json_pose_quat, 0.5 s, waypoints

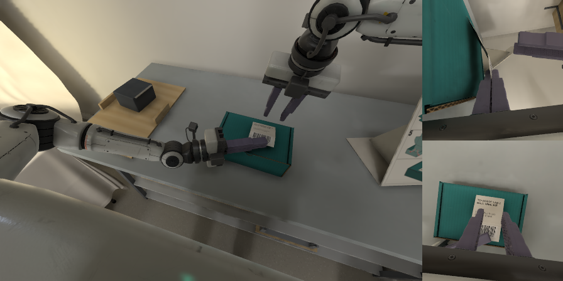R 519 -51 174, 25 4 -97, -6 -100 -6, 35. L 459 -36 108, 44 -90 0, -1 0 100, 0. Base. Head 17 52. Camera 142 22 483, 59 18 -79, 29 -96 0
{"right": {"position": [0.519, -0.051, 0.174], "rotation": [0.026, -0.991, 0.032, -0.126], "gripper": 0.035}, "left": {"position": [0.459, -0.036, 0.108], "rotation": [0.688, 0.688, 0.159, 0.163], "gripper": 0.000}, "base": [0.000, 0.000, 0.000], "head": [0.298, 0.908]}

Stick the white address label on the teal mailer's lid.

{"right": {"position": [0.548, -0.040, 0.101], "rotation": [-0.004, -0.991, 0.037, -0.128]}, "left": {"position": [0.459, -0.037, 0.102], "rotation": [0.688, 0.689, 0.160, 0.163]}, "head": [0.296, 0.907]}
